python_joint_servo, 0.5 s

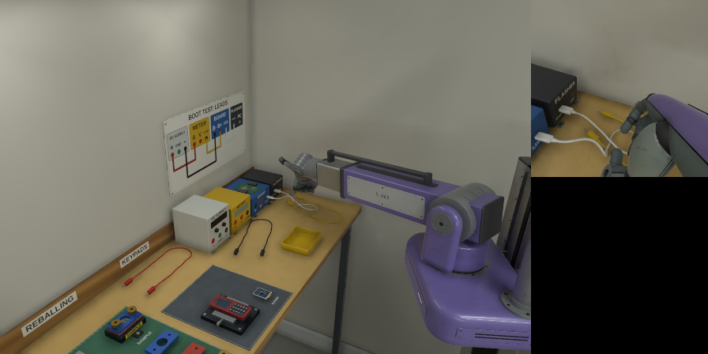R joints 47 83 91 -36 -56 96, 457 -562 93, 35 -21 -91, -53 -85 0, 9, tips 18 28 104, 18 68 105, 6 36 87, -8 32 78, -19 32 71. Torso joints 689. Base. Camera 442 953 845, 8 -91 -41, -100 -9 0
arm.servo_j([0.828, 1.450, 0.091, -0.633, -0.975, 1.675])
arm.gripper.move(0.009)
arm.move_thumb(0.018, 0.028, 0.104)
arm.move_index(0.018, 0.068, 0.105)
arm.move_middle(0.006, 0.036, 0.087)
arm.move_ring(-0.008, 0.032, 0.078)
arm.move_little(-0.019, 0.032, 0.071)
torso.move(0.689)
base.move(0.000, 0.000, 0.000)

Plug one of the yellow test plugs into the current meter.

arm.servo_j([0.837, 1.422, 0.079, -0.656, -1.081, 1.694])
arm.move_middle(0.007, 0.036, 0.086)
arm.move_ring(-0.009, 0.032, 0.078)
arm.move_little(-0.018, 0.032, 0.072)
